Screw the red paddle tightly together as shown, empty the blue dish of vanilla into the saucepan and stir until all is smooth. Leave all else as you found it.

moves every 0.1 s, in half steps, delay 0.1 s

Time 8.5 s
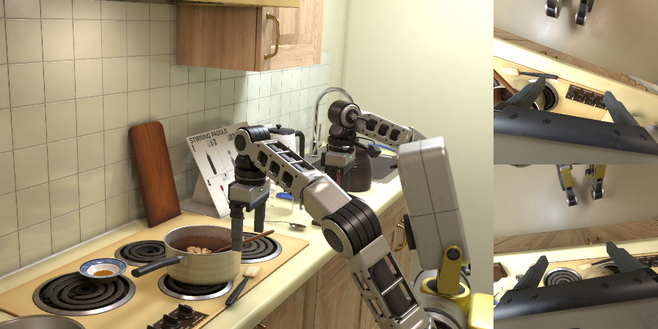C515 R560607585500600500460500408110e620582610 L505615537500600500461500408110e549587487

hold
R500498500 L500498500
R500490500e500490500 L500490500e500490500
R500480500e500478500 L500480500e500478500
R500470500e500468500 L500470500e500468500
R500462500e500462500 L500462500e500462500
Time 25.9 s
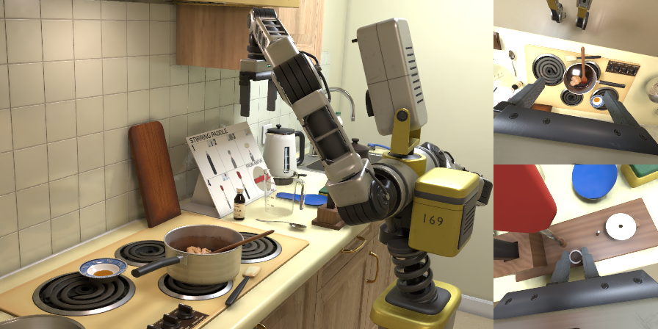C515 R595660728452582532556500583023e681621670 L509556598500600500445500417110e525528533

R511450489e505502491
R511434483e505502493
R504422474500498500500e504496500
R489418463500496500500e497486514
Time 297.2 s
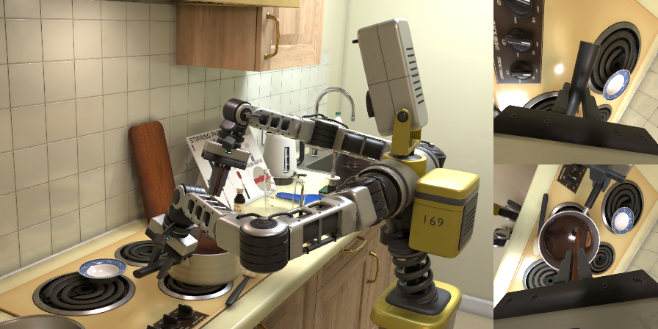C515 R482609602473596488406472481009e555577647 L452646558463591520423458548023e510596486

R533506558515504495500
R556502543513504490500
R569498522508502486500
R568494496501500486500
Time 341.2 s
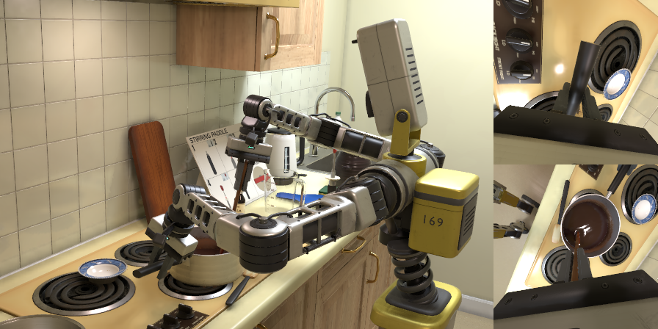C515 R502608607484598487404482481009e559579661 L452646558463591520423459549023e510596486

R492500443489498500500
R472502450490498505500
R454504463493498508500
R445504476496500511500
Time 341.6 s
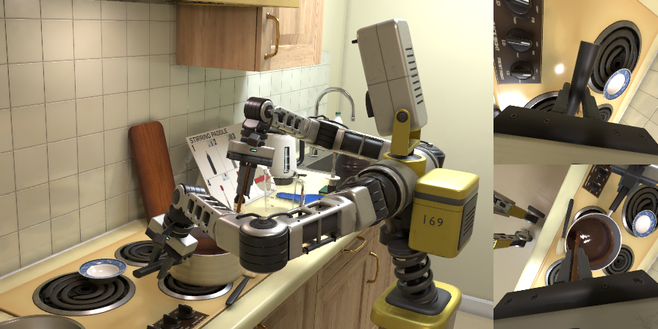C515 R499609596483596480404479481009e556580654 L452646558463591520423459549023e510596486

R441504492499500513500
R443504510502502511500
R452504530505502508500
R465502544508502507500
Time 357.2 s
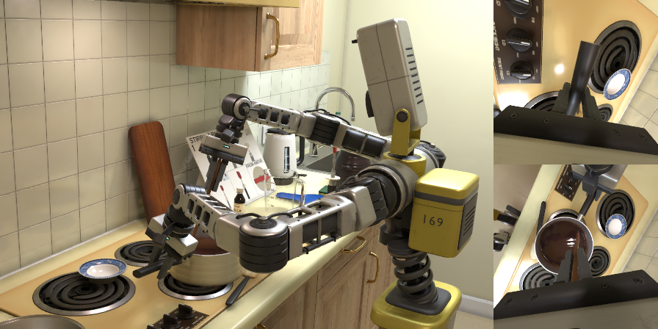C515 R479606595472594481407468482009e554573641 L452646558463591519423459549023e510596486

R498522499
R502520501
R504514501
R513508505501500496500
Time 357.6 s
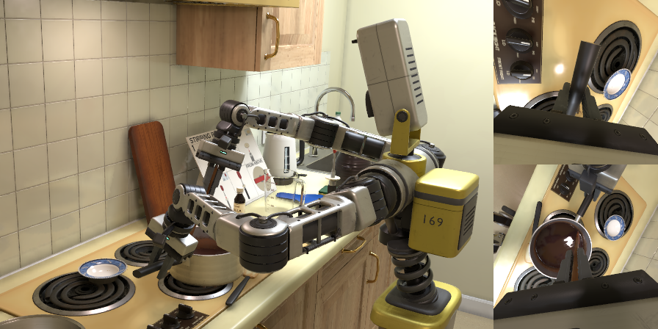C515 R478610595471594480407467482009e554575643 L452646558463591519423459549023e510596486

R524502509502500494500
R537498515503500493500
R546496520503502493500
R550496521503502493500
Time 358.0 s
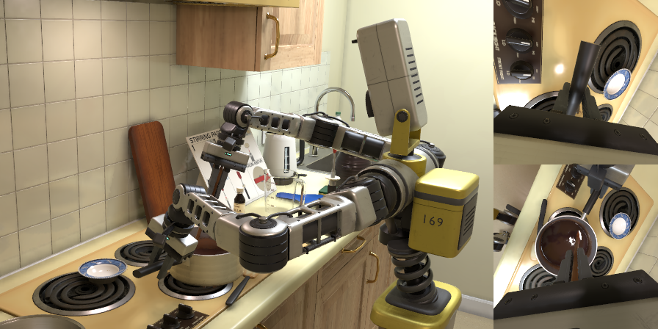C515 R485610598474595482406471481009e556575650 L452646558463591519423459549023e510596486

R547494518504500491500
R538492513
R529488509503500493500
R526480515505500487500
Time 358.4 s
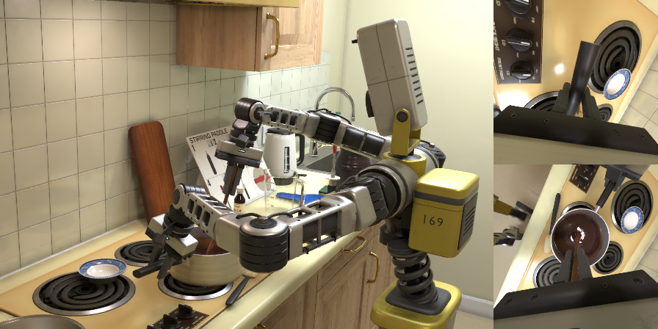C515 R494609601479596484405476481009e558573656 L452646558463591520423459549023e510596486

R526470521505500481500
R524472527507500477500
R520480525509500478500
R514492518507500483500
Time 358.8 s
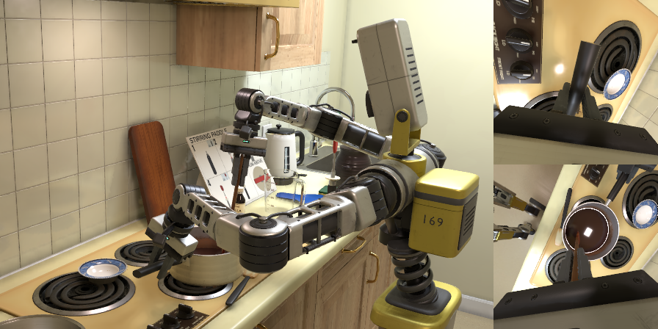C515 R499603606493599489402491481009e558569652 L452646558463591520423459549023e510596486

R509504510504500491500
R502514505
R499522502
R500522500
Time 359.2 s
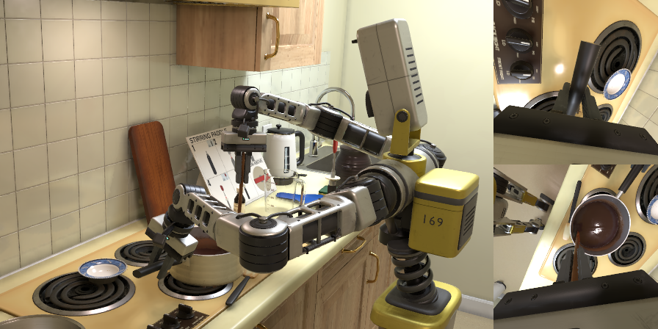C515 R501604608499600491402498480009e558570652 L452646558463591519423459549023e510596486

R500516500
R496510499500500504500
R491506496499500508500
R484504492497500514500
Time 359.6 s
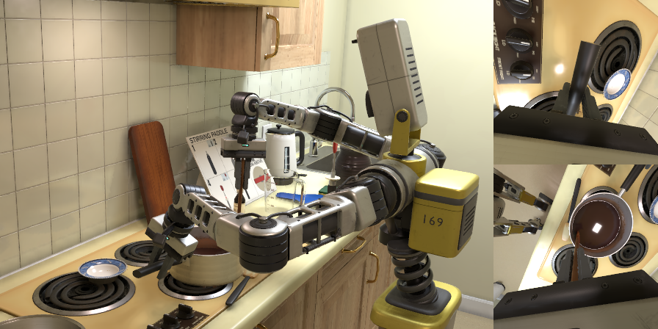C515 R500608607497600492402495480009e558572654 L452646558463591519423459549023e510596486

R479504488494500521500
R478504485493500523500
R475506486492500520500
R475502488494500515500
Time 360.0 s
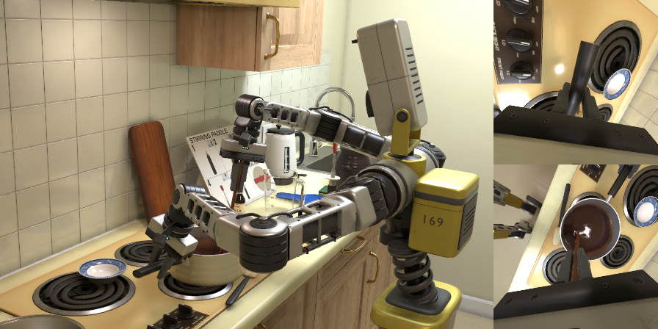C515 R496609605483598488404481481009e559573657 L452646558463591520423459549023e510596486

R472496494
R461486495499500508500
R447482499500500511500
R440484500502500511500
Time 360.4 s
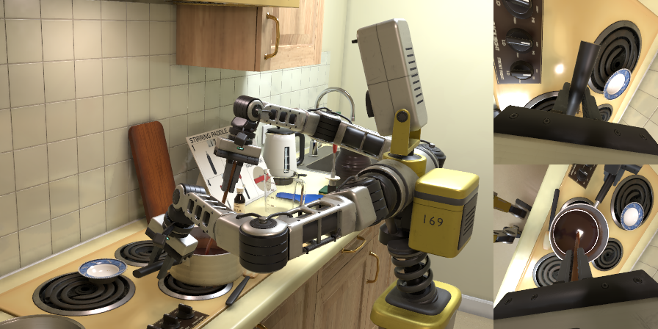C515 R488607603476596485405474481009e557572652 L452646558463591519423459549023e510596486

R442490501500500511500
R455498500501502509500
R471506502500502506500
R487516499
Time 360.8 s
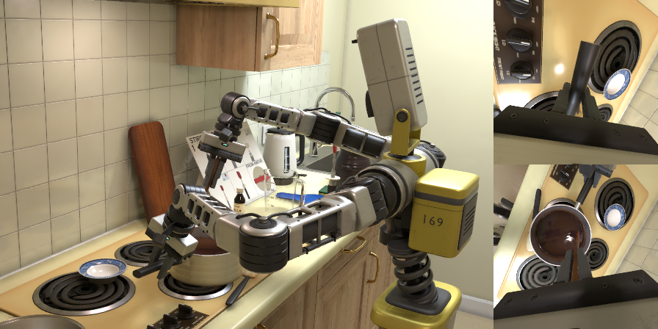C515 R478606603470594486407468482009e555572645 L452646558463591519423459549023e510596486

R496522500
R500522500
R504516501
R511508500501500498500
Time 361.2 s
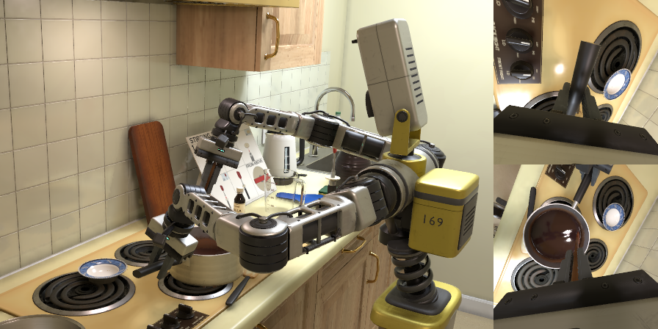C515 R477610603469594486407467482009e555575646 L452646558463591519423459549023e510596486

R522502500500500496500
R533498498500498494500
R543496500499498491500
R546496499499500491500
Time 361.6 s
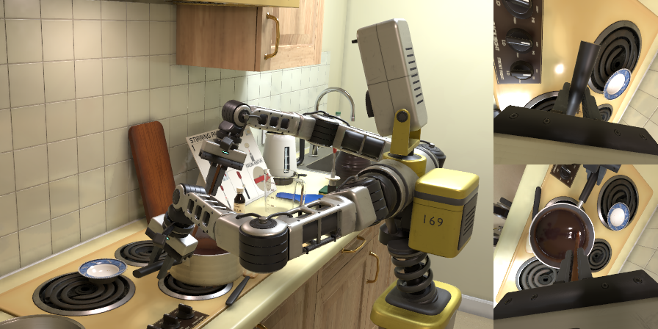C515 R482610603472595486406470481009e556574651 L452646558463591519423459549023e510596486

R541496499500500494500
R524498499
R509500499499500497500
hold
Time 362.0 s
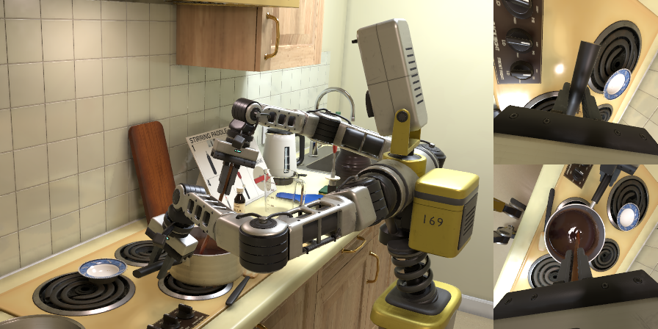C515 R489610603476596486406473481009e558574654 L452646558463591520423459549023e510596486

R499500502501500498500
hold
hold
hold
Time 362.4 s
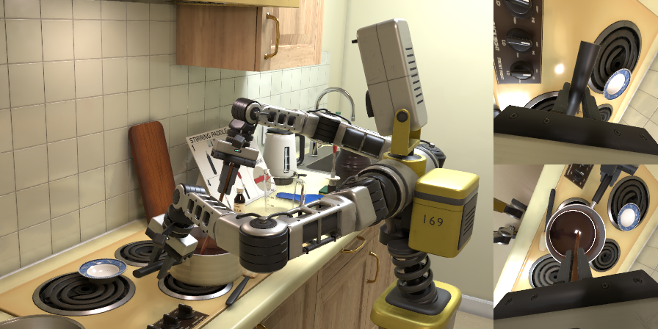C515 R489609603476596485405474481009e558574654 L452646558463591519423459549023e510596486

hold
hold
hold
hold
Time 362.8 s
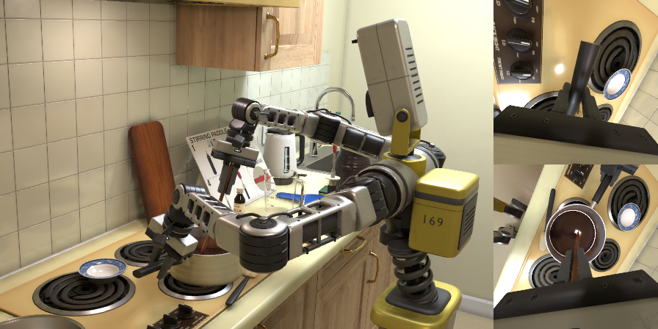C515 R489609603476596486405474481009e557574654 L452646558463591519423459549023e510596486

hold
hold
hold
hold
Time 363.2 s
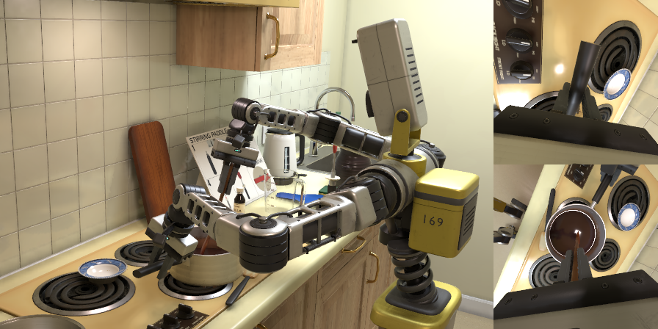C515 R489609603476596486405474481009e558574654 L452646558463591519423459549023e510596486

hold
hold
hold
hold
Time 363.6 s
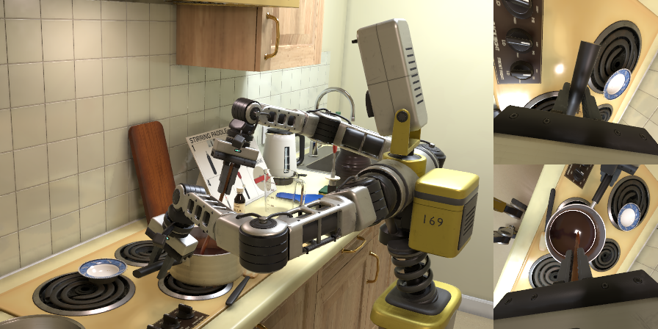C515 R489609603476596486405474481009e558574654 L452646558463591519423459549023e510596486

hold
hold
hold
hold
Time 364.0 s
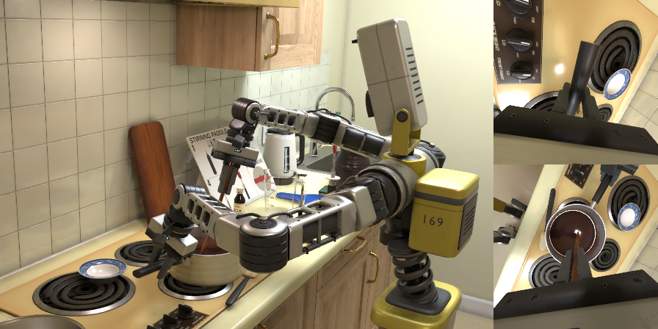C515 R489609603476596486405474481009e558574654 L452646558463591519423459549023e510596486

hold
hold
hold
R516500515500500496500
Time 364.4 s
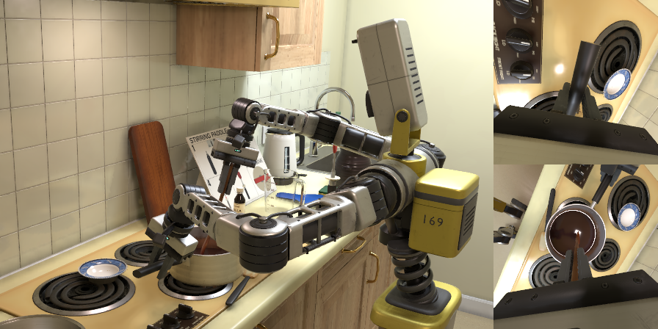C515 R489609603476596486405474481009e558574654 L452646558463591519423459549023e510596486

R533498526499500491500
R544498513498500489500
R544500485498498489500
R524500460495498492500
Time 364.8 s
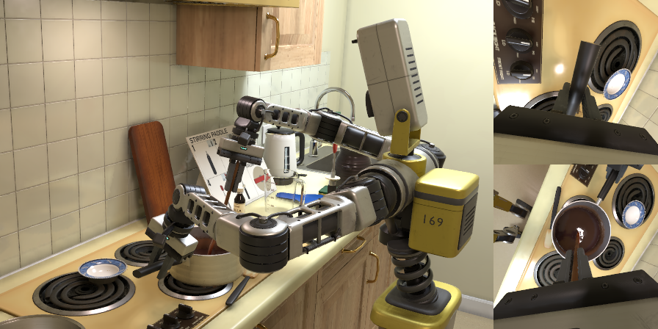C515 R496609606480597484404477481009e560574660 L452646558463591520423458549023e510596486

R496500451492498499500
R466502465493500506500
R450504485496500509500
R452504513503500510500
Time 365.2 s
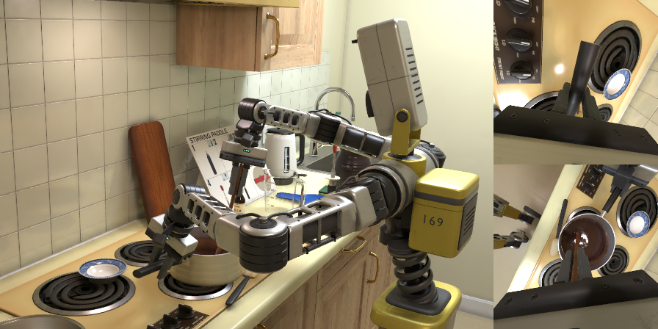C515 R493609598480596480405477482009e557575653 L452646558463591519423459549023e510596486

R465504536506502507500
R492500548507502503500
R517496550509502499500
R539494532507502494500
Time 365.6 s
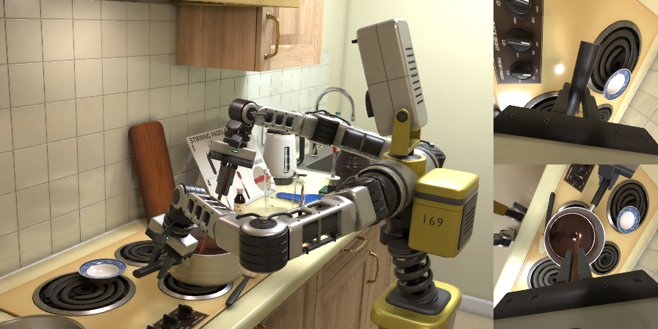C515 R489610605477596484405474481009e558574656 L452646558463591520423459549023e510596486

R551496511502500490500
R552498488501500487500
R541500467496500488500
R517502451493498491500
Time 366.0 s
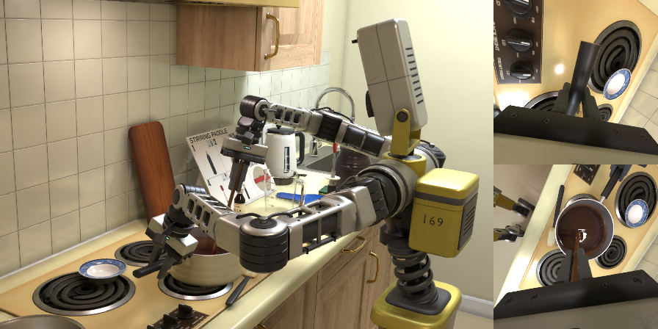C515 R498608606481597485404478481009e560573661 L452646558463591520423458549023e510596486

R493504448491496496500
R467504457492498505500
R452504475496500511500
R444504500500500511500
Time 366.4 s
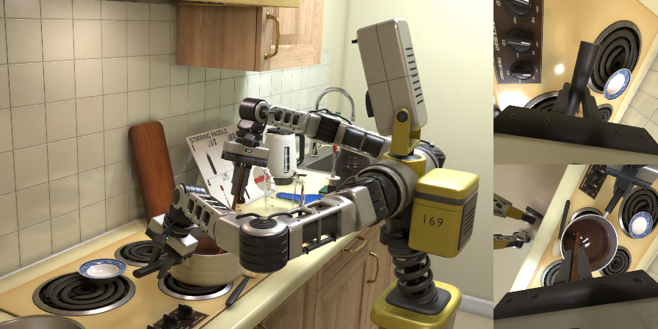C515 R495609596482596479404478481009e557575653 L452646558463591519423459549023e510596486

R449504521503502510500
R467502541506502507500
R487500551509502504500
R510498551509502499500
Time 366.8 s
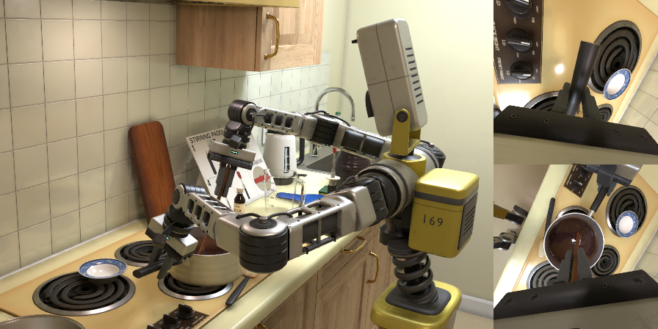C515 R486610602476595482406473481009e557575653 L452646558463591519423459549023e510596486

R532496545508502495500
R549496528505502491500
R557496509502500490500
R551496484497498490500
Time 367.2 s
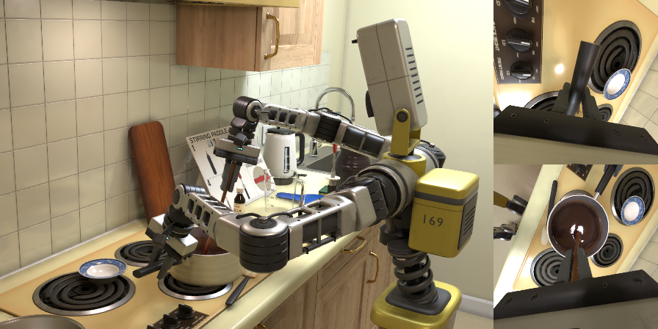C515 R494609609479597487405477481009e560573661 L452646558463591520423459549023e510596486

R543498467495498490500
R525500452493498491500
R507500445489498496500
R482502448489498500500
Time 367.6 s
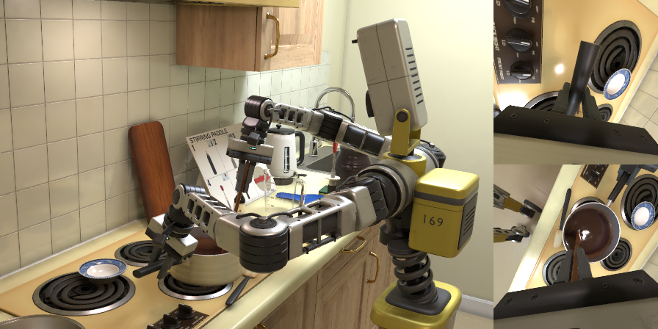C515 R501609602484597483404481481009e559574659 L452646558463591520423459549023e510596486

R460504459493500506500
R447504477496500509500
R443504497498500512500
R448504518502502511500
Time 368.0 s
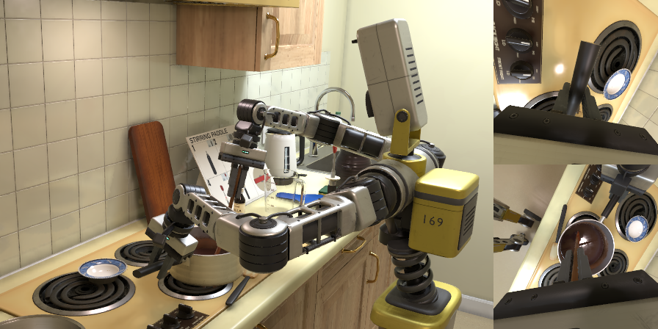C515 R492609594480596478405476481009e556575651 L452646558463591520423459549023e510596486

R456504536507502509500
R473502547509502505500
R492500555510504502500
R516498553510504497500
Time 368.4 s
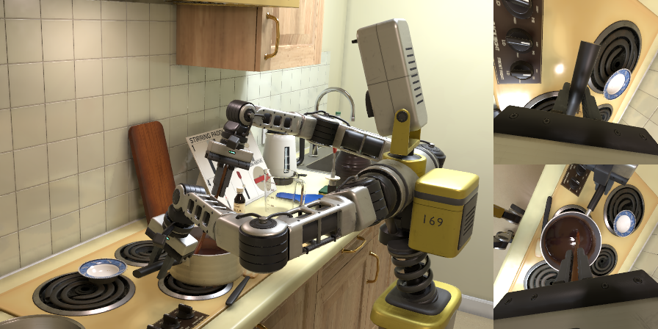C515 R485610602475595483406472482009e557574652 L452646558463591520423459549023e510596486

R534496545508502495500
R549496530505500491500
R555494513502500490500
R556494494498500489500
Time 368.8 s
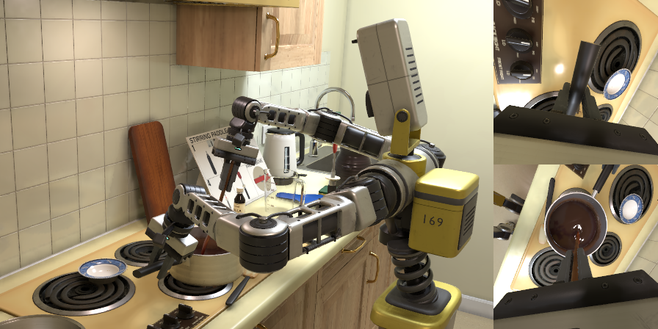C515 R493609611479597488405477481009e560573661 L452646558463591520423459549023e510596486

R552496477495498490500
R541500460494498489500
R526500450492498488500
R507502445491498490500
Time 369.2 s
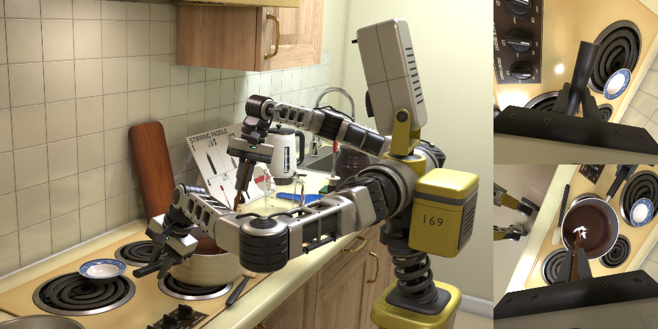C515 R502608605482597484404479481009e561573662 L452646558463591520423459549023e510596486

R484502447490498498500
R466504455492498505500
R454504469495500509500
R446504485496500511500
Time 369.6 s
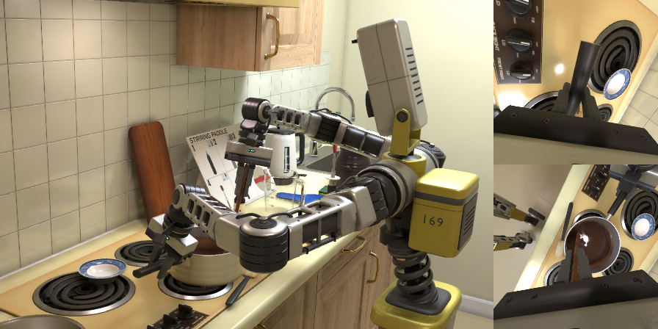C515 R498609594484596478404479481009e557574653 L452646558463591520423459549023e510596486

R442506501499500513500
R447506520503502510500
R456504536507502509500
R470500549509502505500
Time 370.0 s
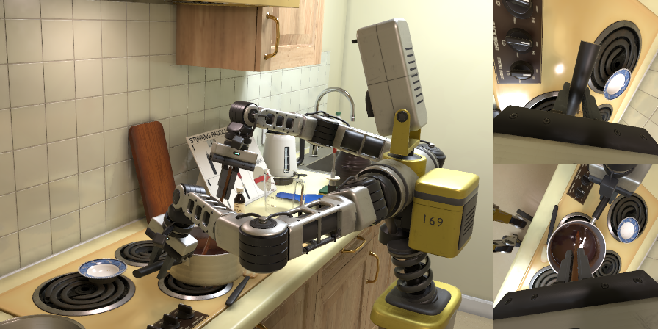C515 R486610596477595479406473482009e556575649 L452646558463591520423459549023e510596486

R487498555510504502500
R510498556509504499500
R528498550510502497500
R541496538507500494500
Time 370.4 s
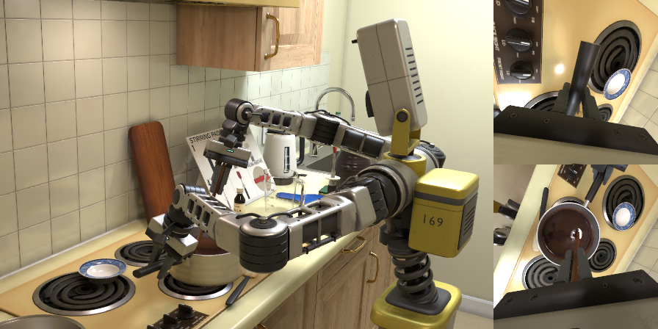C515 R485610607475596486406473482009e558574655 L452646558463591520423459549023e510596486

R551496524504500491500
R555494508502500490500
R554494493500500489500
R548496476495500490500
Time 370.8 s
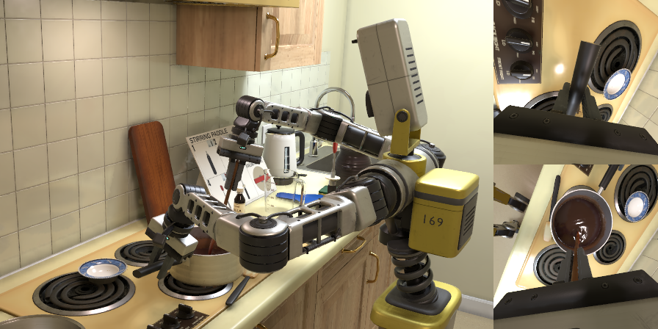C515 R496609611480597488404478481009e561572663 L452646558463591520423459549023e510596486

R541500462492498488500
R523502453492498488500
R508504447491498490500
R493504452490498494500
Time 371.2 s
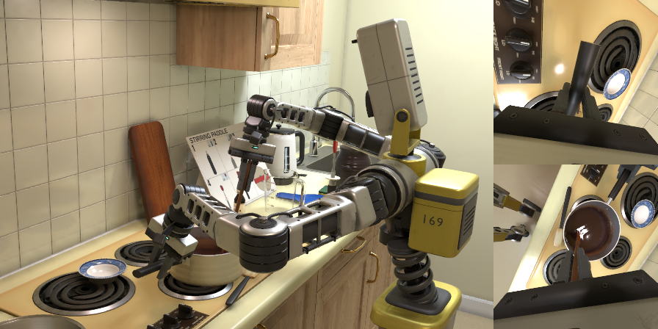C515 R502608603482597484404479481009e561573661 L452646558463591520423459549023e510596486

R483504466493498497500
R486502482
hold
R499500502499500502500
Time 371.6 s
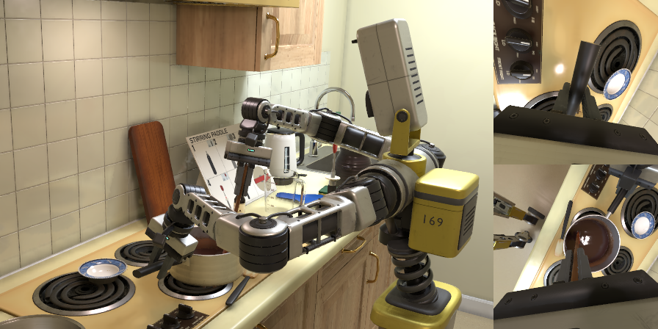C515 R500609597485597480404481481009e558574657 L452646558463591520423459549023e510596486

R499500502
hold
hold
hold
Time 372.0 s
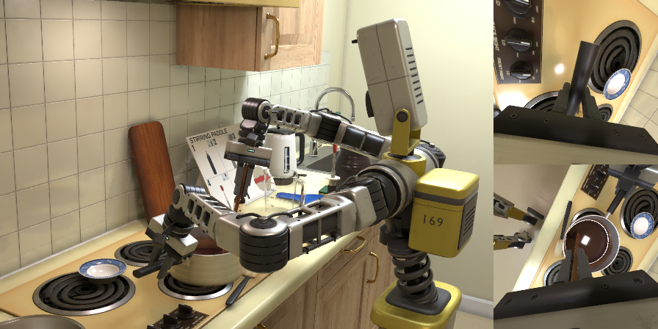C515 R500609597484597479404480481009e559574657 L452646558463591520423459549023e510596486

hold
hold
hold
hold
